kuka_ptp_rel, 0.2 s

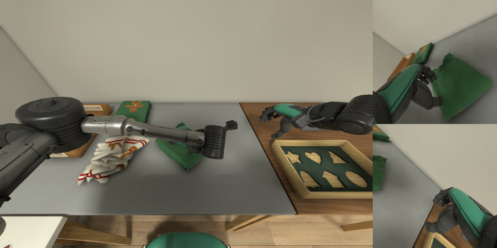R joints 47 97 -45 130 61 -41 41, 473 -309 147, 18 3 -98, 97 17 18, 58, tips 15 11 125, 21 83 125, 4 85 125, -12 85 121, -27 84 111. L joints 90 14 -98 111 44 -116 128, 436 6 81, 12 10 -99, -80 -58 -16, 47, tips 15 -15 124, 21 -78 125, 4 -78 125, -13 -79 122, -28 -81 110. Torso joints 227. Base. Head 0 36. Camera 150 -1 481, 71 0 -70, 0 -100 0

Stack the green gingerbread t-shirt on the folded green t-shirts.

R: PTP_REL {A1 -0.01, A2 0.01, A3 -0.05, A4 -0.02, A5 -0.02, A6 0.06, A7 0.00}
R: GRIP(59.7)
L: PTP_REL {A1 1.94, A2 -5.75, A3 -2.42, A4 -5.69, A5 4.25, A6 0.11, A7 5.20}
